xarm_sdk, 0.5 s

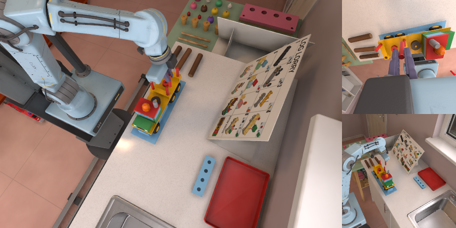R 517 167 226, 24 1 -97, 1 -100 -1, 10. Base. Camera 709 -151 769, -21 32 -92, 90 42 -6
arm.set_servo_cartesian([517.2, 167.1, 225.7, -179.7, -13.6, 0.2])
arm.set_gripper_position(124)
base.move(0.0, 0.0, 0.0)

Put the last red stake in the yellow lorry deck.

arm.set_servo_cartesian([441.2, 256.1, 206.1, -180.2, -13.9, 0.3])
arm.set_gripper_position(0)
base.move(0.0, -0.1, 0.0)
